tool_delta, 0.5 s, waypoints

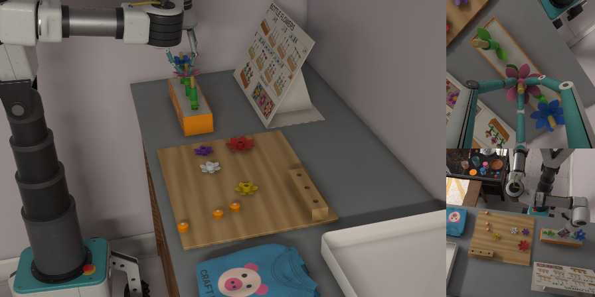R -151 757 1743, -1 100 -1, -54 0 84, 16, tips 0 -14 199, 12 8 199, -13 8 199. Base. Camera 1709, -3 52 86, 100 5 0

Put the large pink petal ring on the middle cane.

R500500496500500500507t500496500i503502500m496502500 B500500500
